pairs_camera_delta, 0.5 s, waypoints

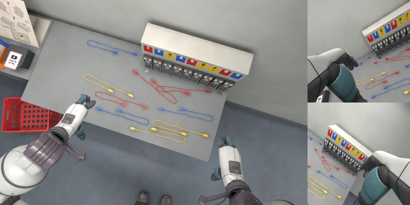R 227 196 770, 1 16 99, 20 -97 15, 110, tips 21 -14 152, 27 130 153, 6 103 151. L -266 66 856, 1 16 99, -20 97 -15, 119, tips 22 14 152, 30 -130 154, 6 -130 154. Base. Camera 1286, -1 -15 -99

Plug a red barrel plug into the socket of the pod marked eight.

R: position x=+0 y=+0 z=+0 grip=-26 index index_x=-5 index_y=+0 index_z=-1 middle middle_x=+3 middle_y=-50 middle_z=-57 | L: position x=+0 y=+0 z=+0
